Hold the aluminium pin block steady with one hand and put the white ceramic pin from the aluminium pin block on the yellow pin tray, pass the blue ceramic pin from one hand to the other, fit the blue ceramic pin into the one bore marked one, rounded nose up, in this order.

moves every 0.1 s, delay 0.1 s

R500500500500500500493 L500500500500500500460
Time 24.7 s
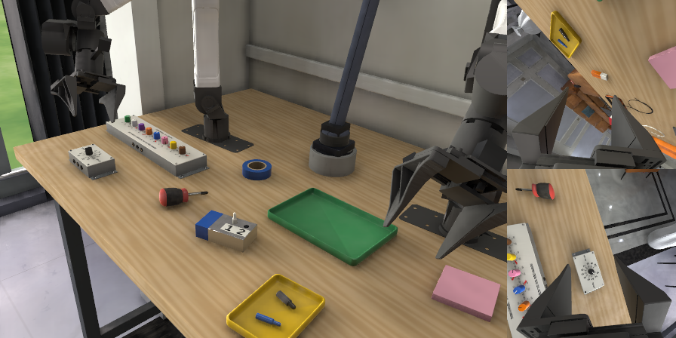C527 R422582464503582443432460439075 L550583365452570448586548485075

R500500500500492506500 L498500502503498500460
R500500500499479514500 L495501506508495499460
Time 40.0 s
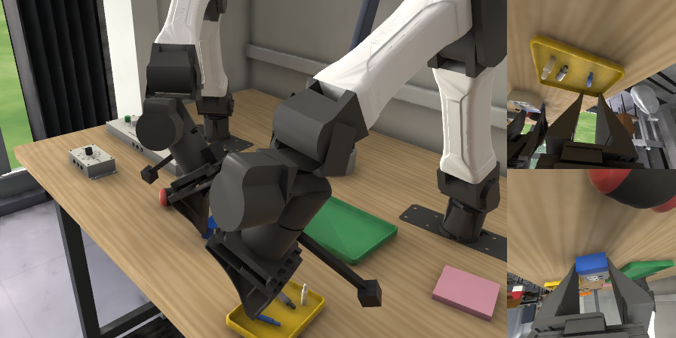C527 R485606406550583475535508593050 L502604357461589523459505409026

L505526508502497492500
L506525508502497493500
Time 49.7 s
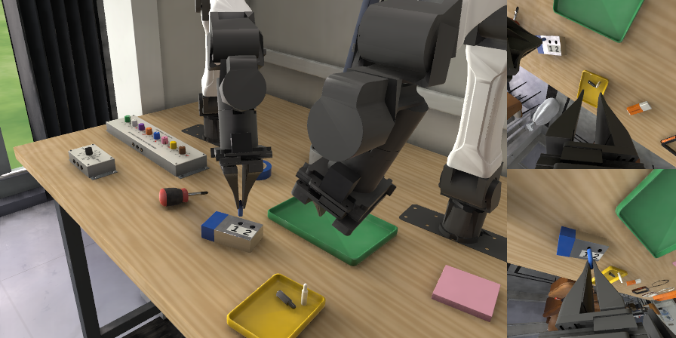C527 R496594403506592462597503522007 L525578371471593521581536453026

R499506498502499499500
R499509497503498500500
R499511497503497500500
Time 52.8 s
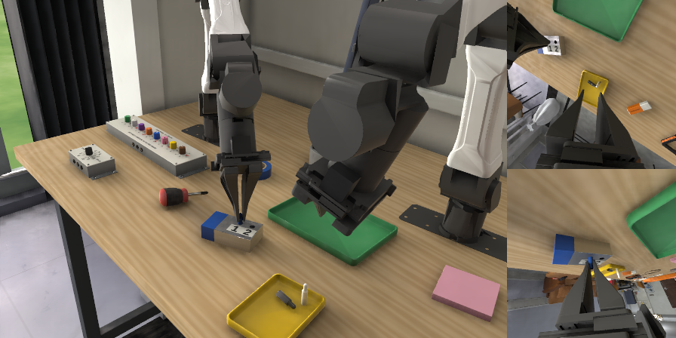C527 R496601403508581442597507524025 L525578371471593521581536453026

hold
hold
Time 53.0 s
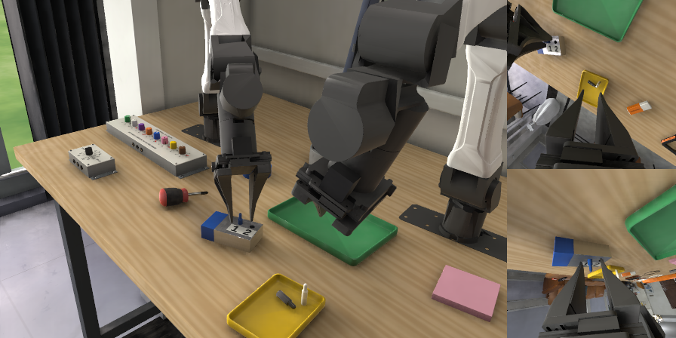C527 R497601403509581442597507524030 L525578371471593521581536453026

hold
R496502512
R496490514
R494473520
R493452528502501502500
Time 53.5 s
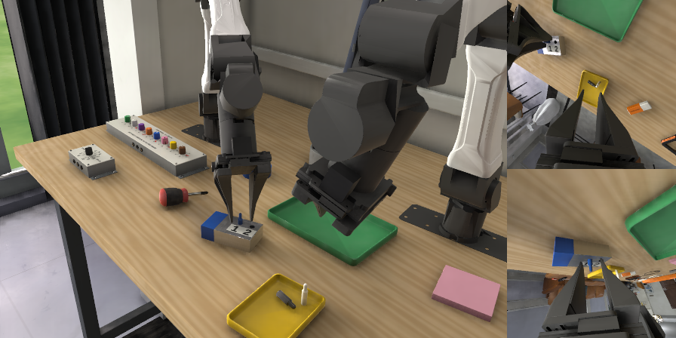C527 R496600404508582443597507524030 L525578371471593521581536453026

R493435531499501501500
R494426529495501500500
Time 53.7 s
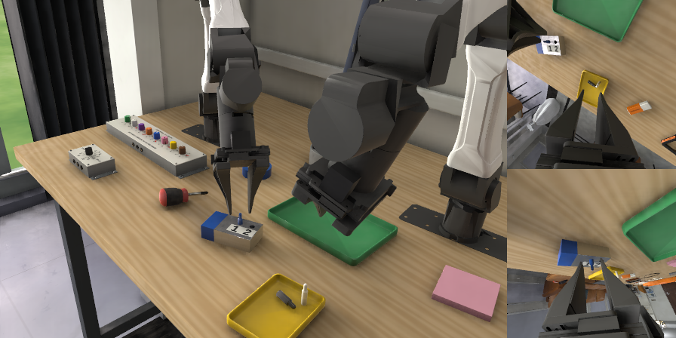C527 R495595409508583445597507524030 L525578371471593521581536453026

R496431524494501499500
R497447521495501499500
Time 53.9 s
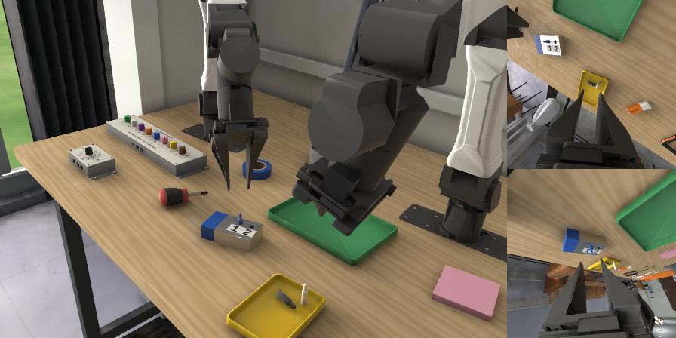C527 R494584411508580440597508524030 L525578371471593521581536453026

R498467517
R499484513501501500500
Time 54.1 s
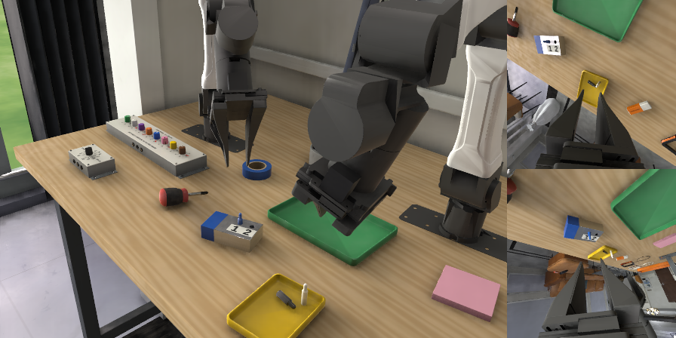C527 R494578413509578438597508523030 L525578371471593521581536453026

hold
hold
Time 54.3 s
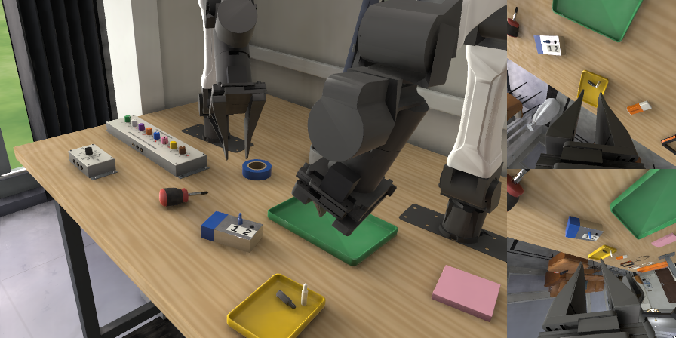C527 R494578415508579440597508523030 L525578371471593521581536453026

hold
R502490501
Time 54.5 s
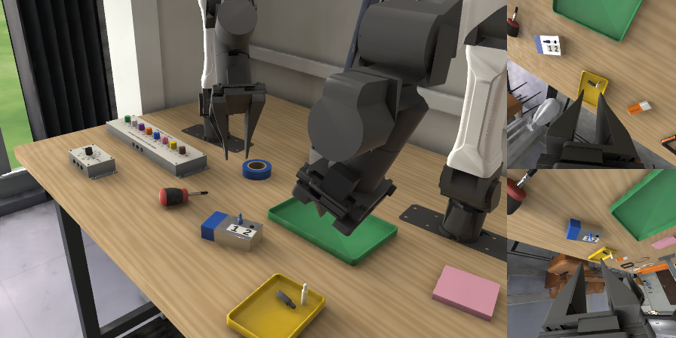C527 R494578415508580440597508524030 L525578371471593521581536453026

hold
hold
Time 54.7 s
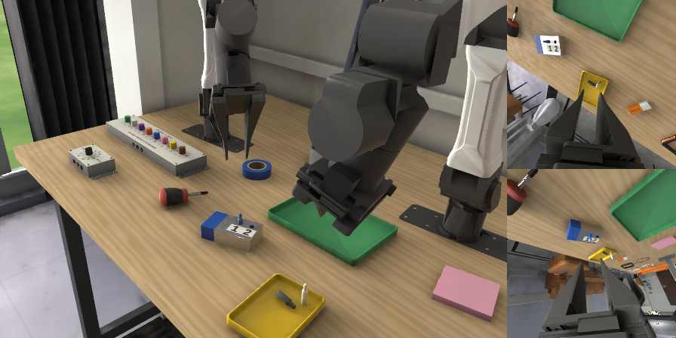C527 R494578416508580440597508523030 L525578371471593521581536453026

hold
hold
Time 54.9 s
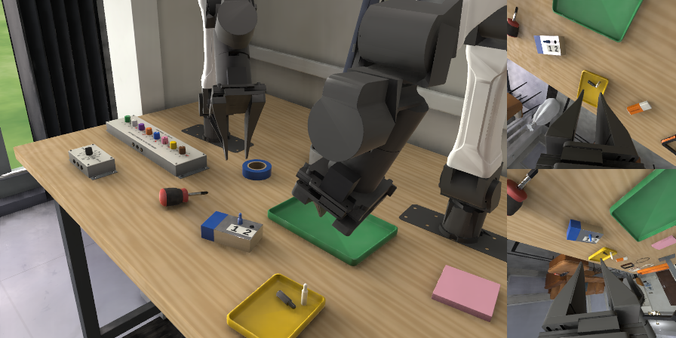C527 R494578416508580441597508523030 L525578371471593521581536453026

hold
hold
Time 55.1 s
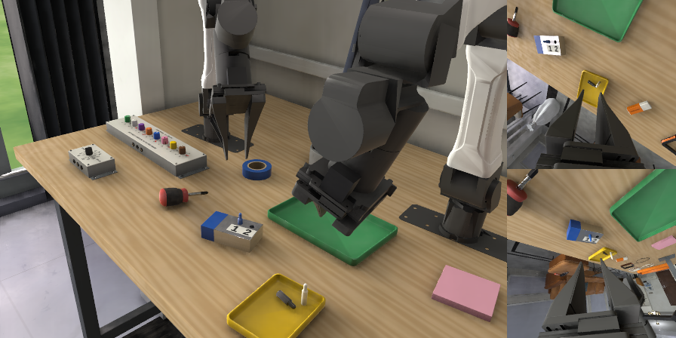C527 R494578416508580441597508523030 L525578371471593521581536453026

hold
hold
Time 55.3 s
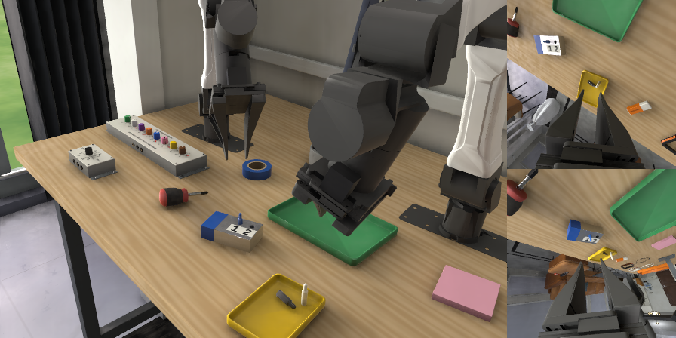C527 R494578416508580441597508523030 L525578371471593521581536453026

done
